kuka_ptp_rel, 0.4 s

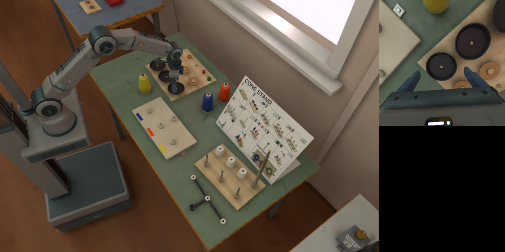R joints -5 49 -1 75 2 56 29, 681 51 76, 0 1 -100, 44 90 1, 110. Torso joints 435. Base. Camera 339 -1008 1236, 21 54 -82, 93 -37 0

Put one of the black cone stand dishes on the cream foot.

PTP_REL {A1 0.07, A2 0.44, A3 0.01, A4 -0.18, A5 0.00, A6 -0.25, A7 -0.06}
